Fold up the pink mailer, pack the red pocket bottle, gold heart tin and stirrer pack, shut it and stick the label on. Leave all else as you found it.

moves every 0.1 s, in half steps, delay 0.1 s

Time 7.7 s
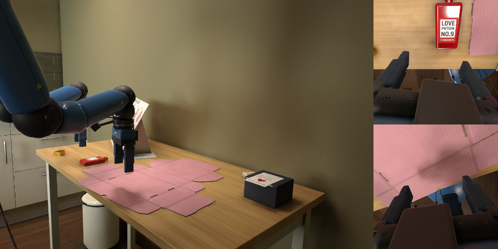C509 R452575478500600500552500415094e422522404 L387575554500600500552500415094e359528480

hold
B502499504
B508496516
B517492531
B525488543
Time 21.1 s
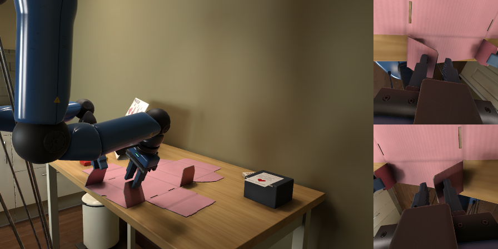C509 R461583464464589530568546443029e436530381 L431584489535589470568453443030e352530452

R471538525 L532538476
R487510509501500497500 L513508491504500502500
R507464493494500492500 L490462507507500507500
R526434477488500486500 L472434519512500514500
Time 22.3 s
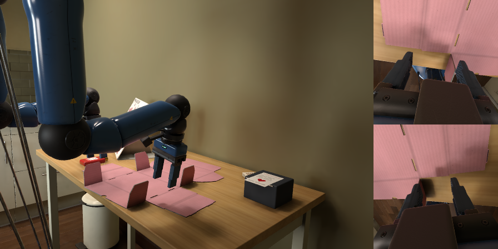C509 R491580456487598511575517436061e443530390 L417580518513599489575483436088e360530460

R583554496491500487500 L484556582511500512500
R567544498492500489500 L487546565508500509500
R548532499494500492500 L491532547506500505500
R529520499497500495500 L493518529503500505500
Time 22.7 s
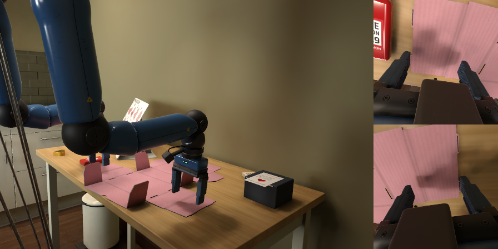C509 R507591455494600505576507436089e450530398 L414591534506600495576493436090e366530469

R512508499
L498502501
hold
hold
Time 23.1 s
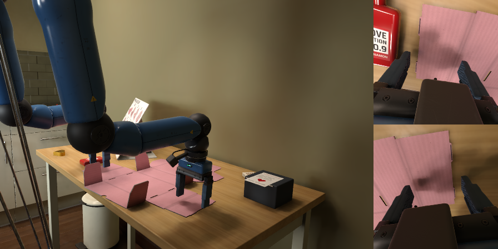C509 R510592455496600504576506436089e453529399 L414592536504600496576494436090e368530471

R504514509 L509512506
R507526517 L516526513
R506522515 L514524513
R498514508 L508514504
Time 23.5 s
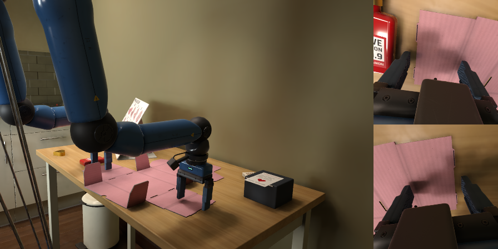C509 R510595457496600504576505436089e454529401 L415595537504600496576495436090e369529473

R488506511 L512506489
R477502516 L520504479
R482498513 L516500484
R491492508 L510492490499502498500
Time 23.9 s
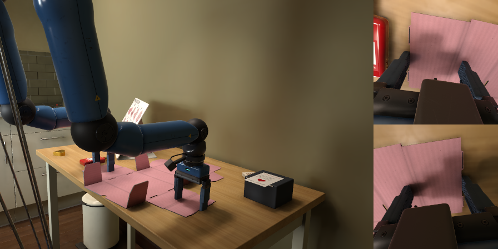C509 R508597459497600503576504435092e454529402 L418597536503600498576496436092e370529474

R490478510 L510478490
R485464510502500503500 L514464488
R477456516 L519456482497500495500
R477460516 L520460479
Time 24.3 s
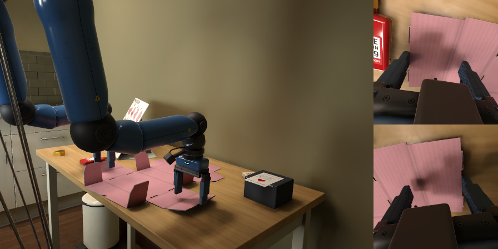C509 R508591460498600502576503435092e453529401 L419591536502600499576498435092e370529473

R497502499 L501500497
R521544481 L478544518
R521552481 L478552518
R509536492 L490536507
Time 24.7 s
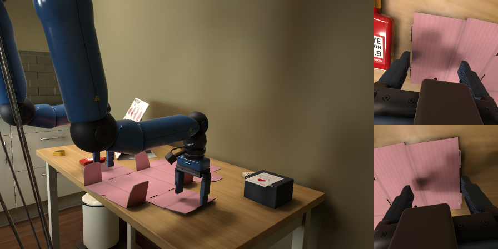C509 R509593458497600503576504435089e454529401 L417593537503600497576496435090e370529473

R493518505501500502500 L505518494498500497500
R484500511505500504500 L514500485497500495500
R485482513512500514500 L514482485489500488500
R490466510518500522500 L510466490482500478500
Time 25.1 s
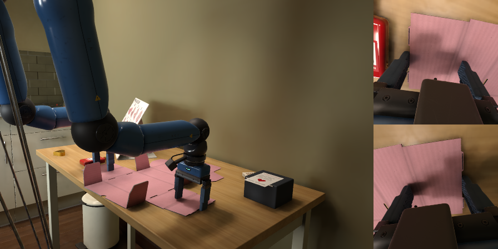C509 R509596459495600504576506435091e454529402 L418597536505600496576494435091e370529474

R486456512524500527500 L514456488476500473500
R483452514526500531484 L519452485474500469484
R477452519527498532500 L522454480473502468500
R472458522527498532470 L527458476473502468470
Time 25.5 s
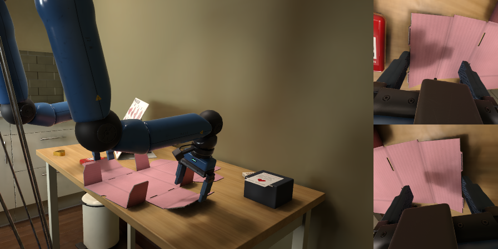C509 R507586461477595520572531438091e456529401 L419586535524595481573469439091e369529475

R472458522524500527500 L529456475476500473500
R473450524518500522500 L530450477481500479500
R466444528511500512500 L533444470488500486500
R456440535 L540440463
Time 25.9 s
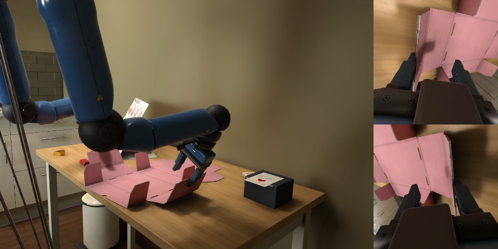C509 R501576466461586533565551444062e458529401 L425576530539586467566449444063e369529477

R445446543 L553446453
R439456549 L561456448
R432472557498498501500 L568470443501500502500
R427486560496500498500 L571486441503500505500
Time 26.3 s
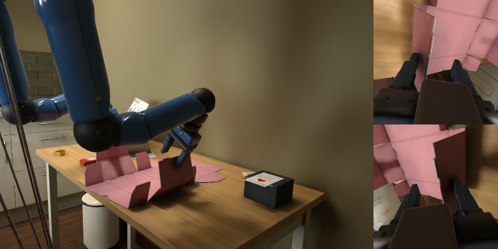C509 R490565475461586534565552445062e455529402 L437565520540586467565448445062e370529475

R429504559495500493500 L571506441503500505500
R442512550496500491500 L558514450508500504500
R478488518497504482500 L521486481519496504500
R515454487501510470500 L485452513529490504500
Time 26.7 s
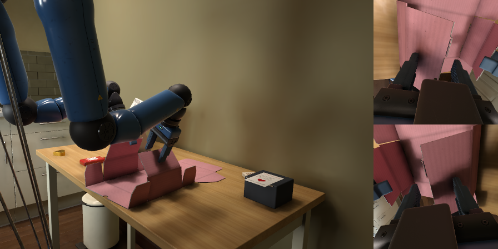C509 R476565487467589530568545442062e452529404 L450566509535589472568455442062e372529472

R528436473500510461500 L470436523538488505500
R517440471499504460518 L477440523542498508532
R478470462499474464500 L514474527537530501500
R437504448498440470500 L553510534528566495500
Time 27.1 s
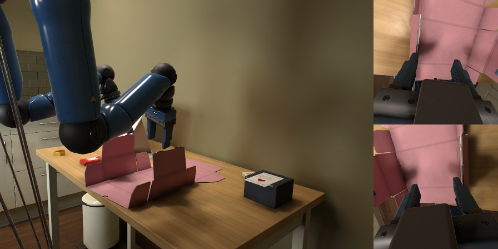C509 R480553481494595531577524441062e448530400 L446553514533595499570475433062e370530468

R417524448496424473500 L564538533525582497500
R413532456493422476500 L559554525525584497500
R413546473490424475500 L544568514523586498500
R415560491488424476500 L529576504521586502500
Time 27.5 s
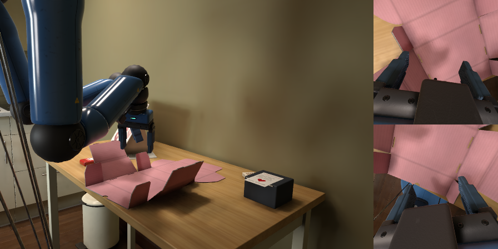C509 R462559471498597525600504491080e441530386 L459563520534594497517490402094e377528474

R419570505485424479500 L522584500518586505500
R425574515483424483500 L519584499515584507500
R434578521483424485500 L519580499512578506500
R445580526484430487500 L517570500507564507500
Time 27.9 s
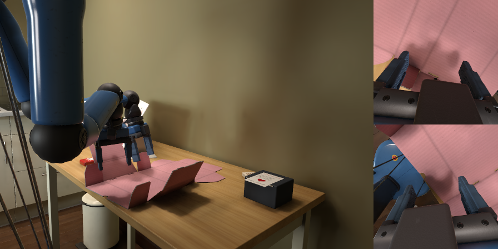C509 R447572471502599515591492541080e442530384 L463579520527596490462501408094e384526478

R460572523484448491500 L512554499502538506500
R475560520489466498500 L509538499498512504500
R484546516494484502500 L503520498
R491532511
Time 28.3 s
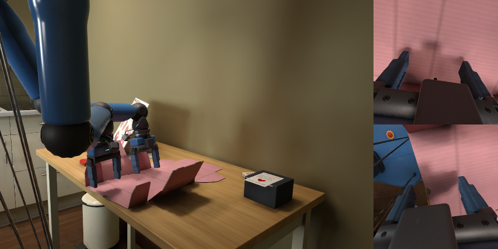C509 R437589477504600505565494576080e442530394 L467592520518597484435500424094e391523483

R495516506
hold
hold
hold
R508512497 L505514497
